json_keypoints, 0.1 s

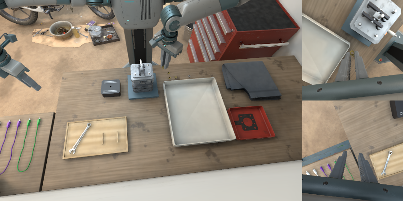R 559 -510 226, 0 0 -100, 52 85 0, 33. L 479 99 194, 0 1 -100, -76 -65 0, 12. Base. Camera 973 -44 813, -43 7 -90, 12 99 2
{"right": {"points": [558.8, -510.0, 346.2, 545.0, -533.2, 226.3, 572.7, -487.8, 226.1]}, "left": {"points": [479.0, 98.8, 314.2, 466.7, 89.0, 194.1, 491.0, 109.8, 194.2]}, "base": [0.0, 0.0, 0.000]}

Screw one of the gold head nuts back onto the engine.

{"right": {"points": [558.8, -510.3, 346.3, 545.1, -533.3, 226.4, 572.7, -487.9, 226.3]}, "left": {"points": [496.0, 38.2, 351.4, 490.8, 29.7, 231.4, 502.4, 46.0, 231.4]}, "base": [-0.1, -0.2, 0.000]}
